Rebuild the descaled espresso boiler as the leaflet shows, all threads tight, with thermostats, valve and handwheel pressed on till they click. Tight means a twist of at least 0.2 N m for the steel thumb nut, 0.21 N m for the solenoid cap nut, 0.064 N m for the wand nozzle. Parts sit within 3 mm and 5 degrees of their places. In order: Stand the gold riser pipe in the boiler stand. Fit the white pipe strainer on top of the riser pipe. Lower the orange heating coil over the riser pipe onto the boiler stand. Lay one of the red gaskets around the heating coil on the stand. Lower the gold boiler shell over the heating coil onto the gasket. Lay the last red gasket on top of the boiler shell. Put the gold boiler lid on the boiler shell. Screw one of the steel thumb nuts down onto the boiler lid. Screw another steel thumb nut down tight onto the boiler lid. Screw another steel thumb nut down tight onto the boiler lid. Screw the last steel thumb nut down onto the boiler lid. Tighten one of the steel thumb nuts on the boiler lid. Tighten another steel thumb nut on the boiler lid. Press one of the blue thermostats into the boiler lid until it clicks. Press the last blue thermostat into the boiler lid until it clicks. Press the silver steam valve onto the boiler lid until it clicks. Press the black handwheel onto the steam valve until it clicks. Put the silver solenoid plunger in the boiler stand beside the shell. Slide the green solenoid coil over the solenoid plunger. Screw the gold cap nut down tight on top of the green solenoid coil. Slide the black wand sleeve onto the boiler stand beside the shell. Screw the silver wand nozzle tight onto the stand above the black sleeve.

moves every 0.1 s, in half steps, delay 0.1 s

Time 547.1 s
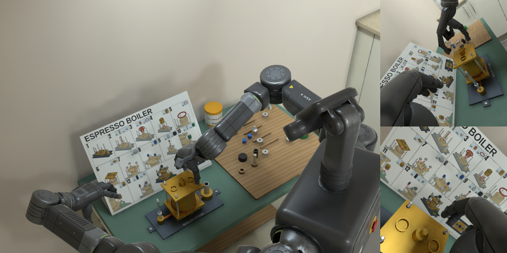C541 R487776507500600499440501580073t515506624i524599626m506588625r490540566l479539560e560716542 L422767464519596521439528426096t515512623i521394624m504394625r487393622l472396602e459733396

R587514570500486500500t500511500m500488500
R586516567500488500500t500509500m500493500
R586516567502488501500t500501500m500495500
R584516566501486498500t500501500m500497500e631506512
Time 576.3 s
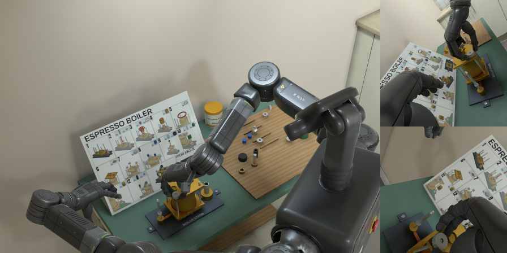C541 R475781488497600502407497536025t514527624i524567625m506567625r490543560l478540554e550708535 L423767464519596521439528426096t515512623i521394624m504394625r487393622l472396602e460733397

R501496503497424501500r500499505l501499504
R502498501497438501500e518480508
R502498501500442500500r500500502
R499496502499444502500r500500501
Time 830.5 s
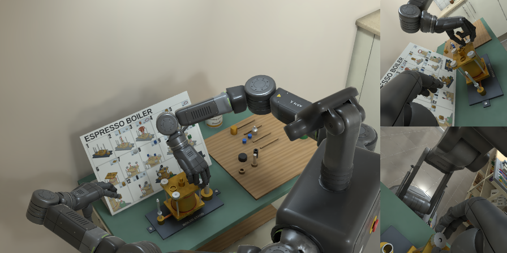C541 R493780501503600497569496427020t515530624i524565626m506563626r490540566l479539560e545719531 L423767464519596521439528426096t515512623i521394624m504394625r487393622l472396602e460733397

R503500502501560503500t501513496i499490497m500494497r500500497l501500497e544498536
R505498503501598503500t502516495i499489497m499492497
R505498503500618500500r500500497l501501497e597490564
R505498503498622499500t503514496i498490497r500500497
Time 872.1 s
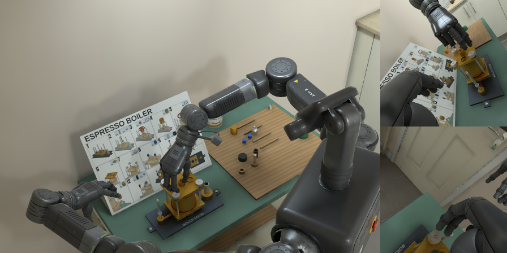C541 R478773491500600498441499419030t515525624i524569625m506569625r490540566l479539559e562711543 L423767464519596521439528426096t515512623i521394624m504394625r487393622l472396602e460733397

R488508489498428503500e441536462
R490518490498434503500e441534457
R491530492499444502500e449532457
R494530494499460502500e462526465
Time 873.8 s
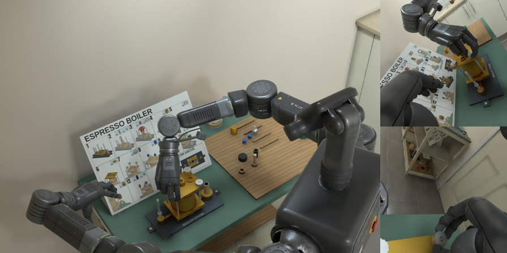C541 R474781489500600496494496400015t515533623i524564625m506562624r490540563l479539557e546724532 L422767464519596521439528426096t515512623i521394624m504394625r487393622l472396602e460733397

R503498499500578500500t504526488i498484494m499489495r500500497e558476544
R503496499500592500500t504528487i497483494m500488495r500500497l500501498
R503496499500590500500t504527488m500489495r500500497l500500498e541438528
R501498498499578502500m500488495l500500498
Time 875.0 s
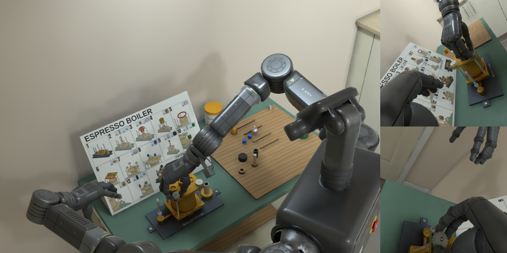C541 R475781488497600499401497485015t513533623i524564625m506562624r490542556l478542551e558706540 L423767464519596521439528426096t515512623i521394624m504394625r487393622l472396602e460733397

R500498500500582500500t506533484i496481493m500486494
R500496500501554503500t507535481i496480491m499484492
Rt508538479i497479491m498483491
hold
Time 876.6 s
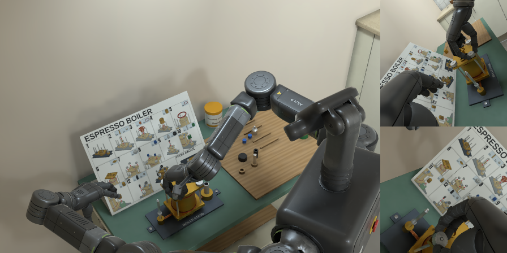C541 R475781488497600502423497564014t515534623i524563625m506562624r490543555l478542551e545715531 L422767464519596521439528426096t515512623i521394624m504394625r487393622l472396602e460733397

R501496503500522500500
hold
hold
R501498503500524500500
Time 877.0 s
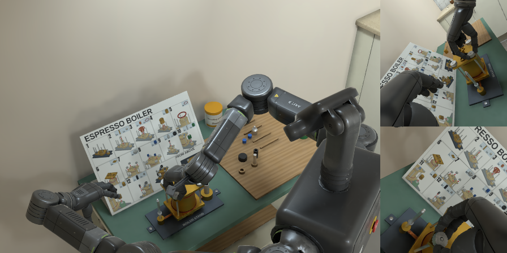C541 R475781488498600502432497573014t514534623i524563625m506562624r490543555l478542551e542716529 L422767464519596521439528426096t515512623i521394624m504394625r487393622l472396602e460733397

R501498503500544500500
R501496503500536500500
R501496503501516498500
hold
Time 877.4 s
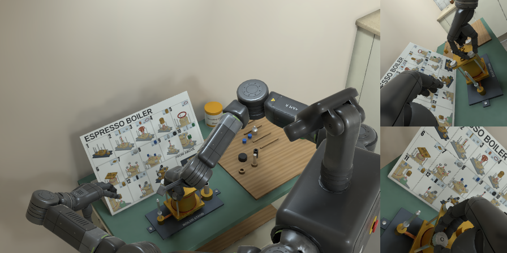C541 R475781487498600503448496585014t513534623i524562624m506563624r490543555l478542551e538718525 L422767463519596521439528426096t515512623i521394624m504394625r487393622l472396602e460733397

hold
hold
R502498504500524500500e487500483
R502498504500544500500t509534483i496482492m500484492
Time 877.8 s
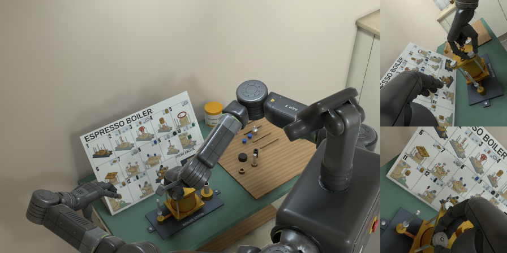C541 R475781487498600503450496586014t513534623i524562624m506563624r490543555l478542551e538718524 L422767464519596521439528426096t515512623i521394624m504394625r487393622l472396602e460733397

R502498504500536500500
R502498504498516499500
Rt511535482i497481492
hold
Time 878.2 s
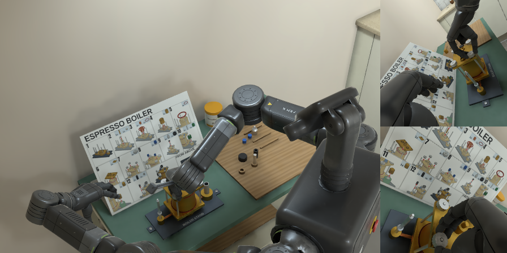C541 R475781488499600503468497595015t512533623i523563624m507563624r490543555l478542551e535719520 L422767464519596521439528426096t515512623i521394624m504394625r487393622l472396602e460733397

Rt512536481
R503498502500510500500
R502498501500526500500e484500479
R502498501501528498500
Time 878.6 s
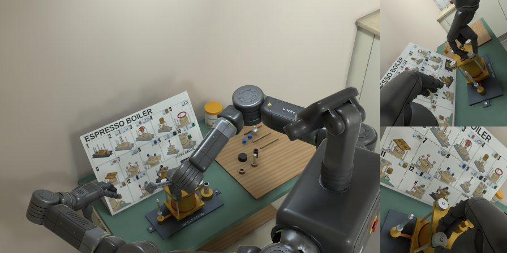C541 R475781488499600503473497596015t512533623i522563624m507562624r490543555l478542551e535720520 L422767464519596521439528426096t515512623i521394624m504394625r487393622l472396602e460733397

R502496501500516500500e491492488
hold
hold
R503498502500524500500t514536480m498483491e485482478
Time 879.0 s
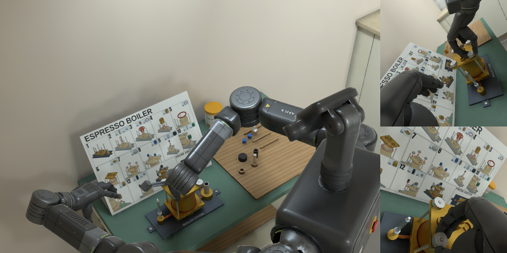C541 R475781488499600503482497598015t511533623i522563624m507563624r490543555l478542551e533719517 L422767464519596521439528426096t515512623i521394624m504394625r487393622l472396602e460733397

R502498501501544498500e474468460
R502498501501538498500
Rt514538480i498480492
Rt514539478i498479491m500483491
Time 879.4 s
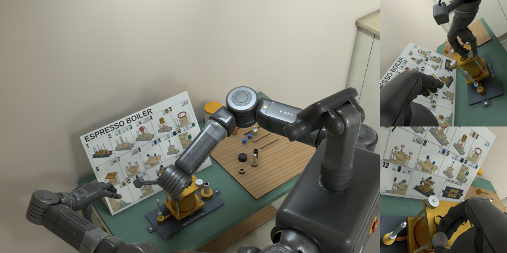C541 R475781487500600504503496600015t512533623i522563624m505562624r490543555l478542551e529715512 L422767463519596521439528426096t515512623i521394624m504394625r487393622l472396602e460733397

hold
hold
R502496501500526500500t514538479i497480492m499483492
R500496500500546500500e488530477
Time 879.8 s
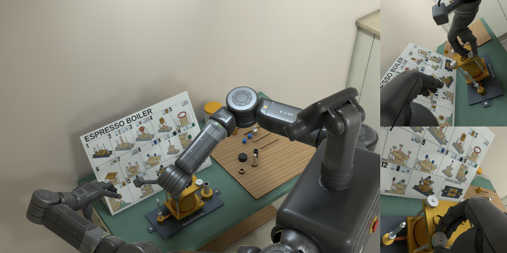C541 R475781488500600503505497600015t512533623i524562624m507562623r490543555l478542551e529715512 L423767464519596521439528426096t515512623i521394624m504394625r487393622l472396602e460733397

R502498501500536500500
Rt515536480i496481492m498483491
hold
R503498502500502500500t517535482i497482493m499484492
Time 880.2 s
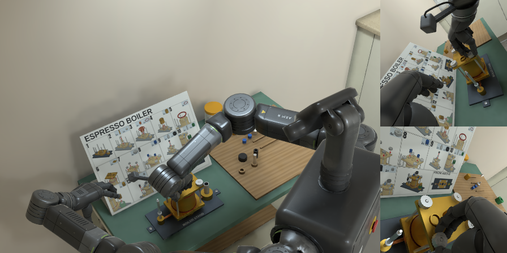C541 R475781488501600503524497597014t511533623i523562624m506562624r490543555l478542551e528719509 L422767464519596521439528426096t515512623i521394624m504394625r487393622l472396602e460733397

Rt517536481
Rt509519493i499491497m500492497
Rt499500500i499500500m499500500
R502498501500492500500t499499500i499501500m499501500
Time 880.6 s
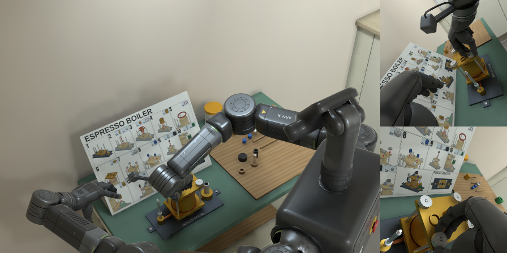C541 R475781488501600503524496597015t511533623i524562624m506563624r490543555l478542551e528719509 L422767464519596521439528426096t515512623i521394624m504394625r487393622l472396602e460733397

R503498499500478500500t500499500i499502500m499502500e505478507
R504498500499458502500t501499500i499502500m499502500
R504496500499434502500t501498500i499503500m500503500e521464535
R503498502500418500500t501498499i499503500m500502500
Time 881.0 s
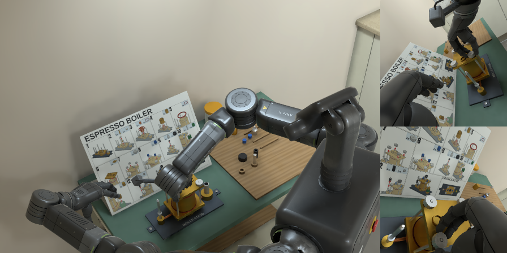C541 R475781488500600503503497600021t510530623i523565625m505565624r490543555l478542551e529715512 L422767464519596521439528426096t515512623i521394624m504394625r487393622l472396602e460733397

R503496502500414500500i500502500m500499500
R504496500500432500500t500499500i500499500
R504498500500464500500i500497500m500499500
Rt500498501i500498500r500499501l500499501
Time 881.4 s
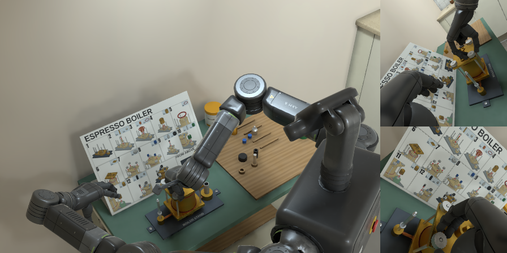C541 R475781488499600503452496588023t511528622i523567625m505565624r490543555l478542551e536710521 L423767464519596521439528426096t515512623i521394624m504394625r487393622l472396602e460733397

Rt502498501i501501500m501502501r500497503l501497503
Rt502498501
Rt504500501i501500501m501500501r500498510l501498508
Rt503504501i500497501m501496501
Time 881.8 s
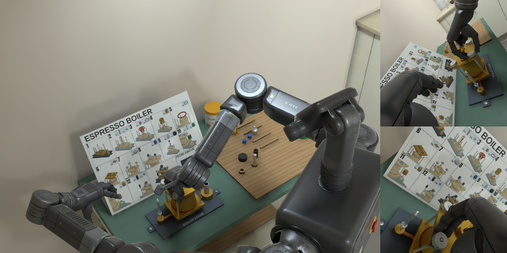C541 R475781488499600503451497587026t513526624i523567625m506566625r490540558l479539553e536710522 L422767464519596521439528426096t515512623i521394624m504394625r487393622l472396602e460733397

hold
R502496501499502502500t500505500i500494500m500495500
R502496501499504502500t500501500i500497500m500498500
R502498501500508500500t502518495i499491497m499491496r500501498l500500499
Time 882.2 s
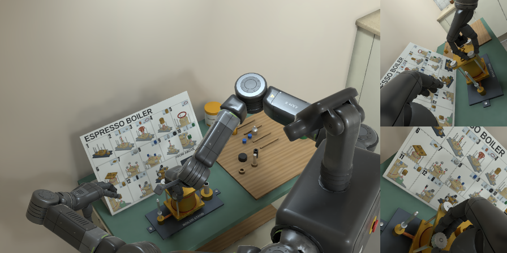C541 R475781488498600503452497588020t515529625i524563626m506563626r490540566l479539560e536710522 L422767464519596521439528426096t515512623i521394624m504394625r487393622l472396602e460733397

R503498499500516500500t504534485i497484493m499484491r500500497l500500497
R503498499500540500500t505541479i497481491m499480489r500500497l501500497
R503498499500558500500t504533485i498485494m499484492r500500497
R503496499500544500500t504526490i498488496m499486494r500500497l501501497
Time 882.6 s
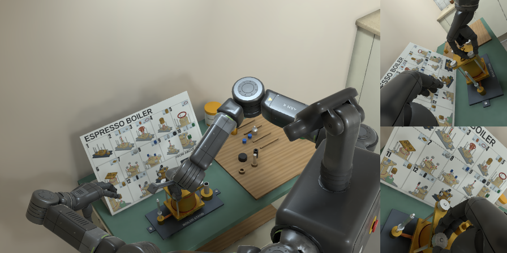C541 R475781488499600503470497595015t513532624i524561625m507563625r490540563l479539557e534712520 L422767464519596521439528426096t515512623i521394624m504394625r487393622l472396602e460733397

Rt506525490i497489496r500500497
R503496502500504500500t508524490r500500497l500500498
Rt509525490i497488496m500485493r500500497l500500498
Rt509527489i497487495l500500498
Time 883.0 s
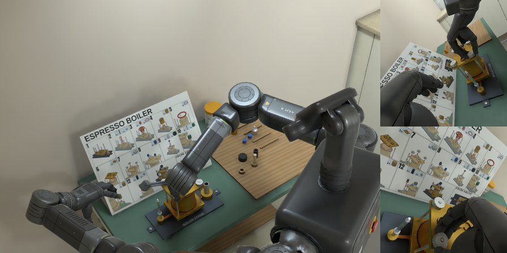C541 R475781488500600503484497599015t511532623i524561625m506562625r490540560l479540554e532714516 L422767464519596521439528426096t515512623i521394624m504394625r487393622l472396602e460733397

R503496502500508500500
R503496502500524500500t509525490i497488495r500501498l500501498
R503496502500528500500
R504496500500518500500
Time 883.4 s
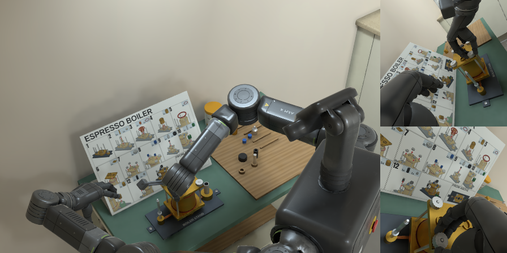C541 R474781488500600503494497600015t511532623i524560625m506563625r490540557l479540552e531715515 L422767464519596521439528426096t515512623i521394624m504394625r487393622l472396602e460733397

Rt512525490i497489496m499486493r499502499l500501499
hold
hold
R504496500500518500500t514526490m499485493r500501500e494494487
R504496500500532500500e485486473
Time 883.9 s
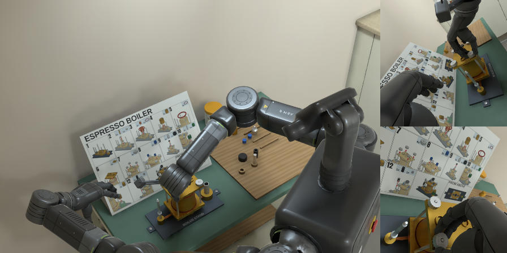C541 R474781488500600503498497600014t510532623i524560625m506563625r490542556l478542551e530716514 L422767464519596521439528426096t515512623i521394624m504394625r487393622l472396602e460733397

R504496500500526500500
hold
R506496501500504500500t515526489i497488496m500484493
hold
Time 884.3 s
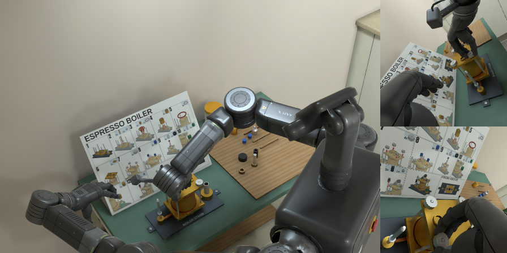C541 R474781488500600503512497599014t511533623i524560625m506563625r490543556l478542551e528714511 L422768464519596521439528426096t515512623i521394624m504394625r487393622l472396602e460733397

hold
R506496501500518500500e495522493
R506496501500532500500t515525490
R506498501500526500500
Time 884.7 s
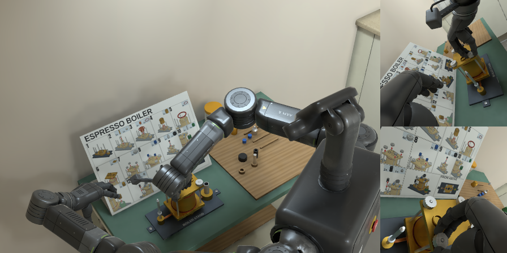C541 R474781488500600503516497599015t512532624i525560625m507563625r490543556l478542551e528715510 L422767464519596521439528426096t515512623i521394624m504394625r487393622l472396602e460733397

Rt515524490i496489495m499485493
R506496501500504500500t515523491i496490496
Rt515523491
Rt515525490i497489496
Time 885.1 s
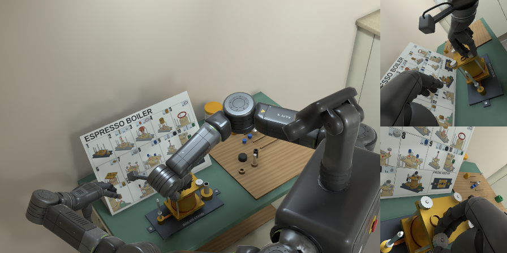C541 R474781488501600503526497596015t513532624i524560625m507563625r490543556l478542550e527717509 L422767464519596521439528426096t515512623i521394624m504394625r487393622l472396602e460733397

R507498499500516500500t515526489m499484493
R504498500500538500500
R504496500500544500500
hold
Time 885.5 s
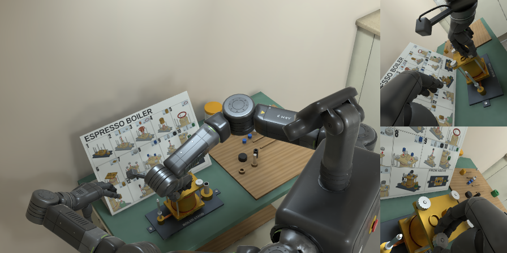C541 R474781488501600503537497593016t513532624i524561625m507563626r490543556l478542550e527719507 L422767464519596521439528426096t515512623i521394624m504394625r487393622l472396602e460733397

R508498498499510497500t506522491i497489496m498483492
R509496492498502499500t491513495i498492497m498487494
Ri499490497m499488495
Rt490505499
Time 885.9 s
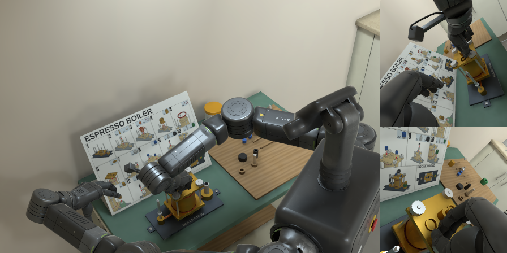C541 R475781489502600504548496588000t528551617i522556624m506558624r490543556l478542550e526720506 L422767464519596521439528426096t515512623i521394624m504394625r487393622l472396602e460733397

Rt494503499i499492497m500490496
R503498495498492499500t493496502i500497498m499495497r500499502l500499501
R503498499498488499500t491483506i500506501m500504500r500497504l501499503
R503498499500490500500t489475507i501513502m500511501r500498508l501498507
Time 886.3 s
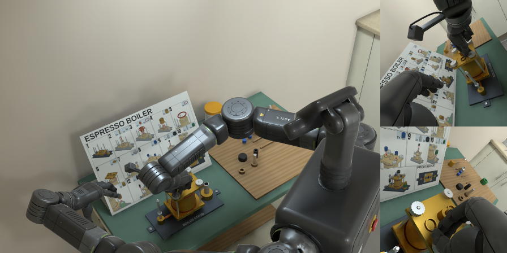C541 R475781490502600504547496588000t528551618i523555624m506557624r490543557l478541551e526720506 L422767464519596521439528426096t515512623i521394624m504394625r487393622l472396602e460733397

Rt488472507i501513502m500512502r500499507l500499505
Rt486470506i501512501m500508501l500499503
R503502490t484469505i501508501r500500502l500500502
Rt482467504i500503500r500500502
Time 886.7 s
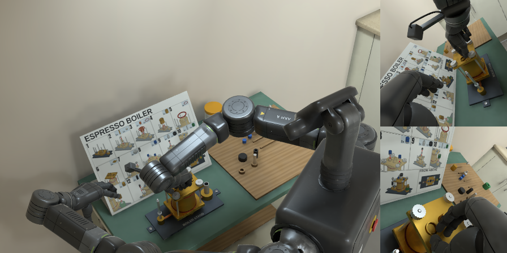C541 R474781491502600505544495590011t526542620i524568625m506567625r490540565l478539557e527719507 L422767464519596521439528426096t515512623i521394624m504394625r487393622l472396602e460733397

R503504486496496500500t480466503i500499500r500500501l500500502
Rt478464502m501504501e498496496
Rt476463501m501505501
R505506482t474463501m501506501l501500501
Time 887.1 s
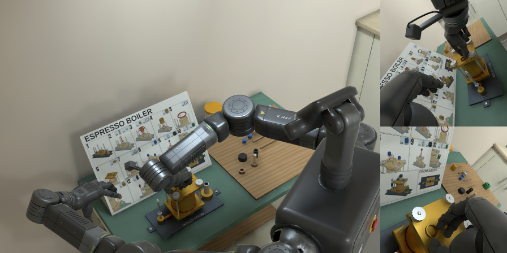C541 R474780492501600504545496589016t524537621i524570625m505565625r490540566l478539559e527718507 L422767464519596521439528426096t515512623i521394624m504394625r487393622l472396602e460733397

Rt473463500m502507501
R505506496499492497500t482480498m501504501
R496500519498488499500t509513501m500499500
R496498528499488502500t516522503i500499500
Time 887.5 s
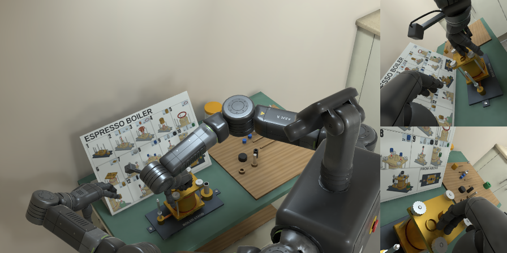C541 R474781489502600504543496590055t498501622i524570625m507572626r490540566l479539560e526718507 L422767463519596521439528426096t515512623i521394624m504394625r487393622l472396602e460733397

Rt514520501m500499500
Rt507511500m501504501
R496502511500498500500t503508500m501506502
Rt503508499m502507502
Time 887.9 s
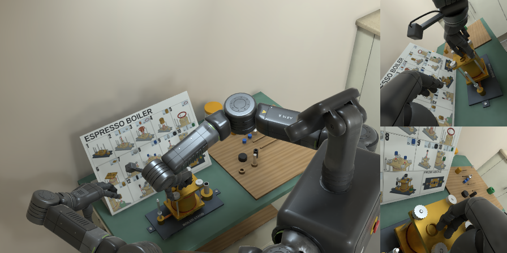C541 R474780491501600503539496592034t513518625i524569625m505564624r490540566l479539560e527717508 L423767463519596521439528426096t515512623i521394624m504394625r487393622l472396602e460733397

Rt502509499m502508502
Rt502509499m502509502
R500500512t502510499
R501496503499492502500t502510498m503510502
R501494494499488502500t502510498
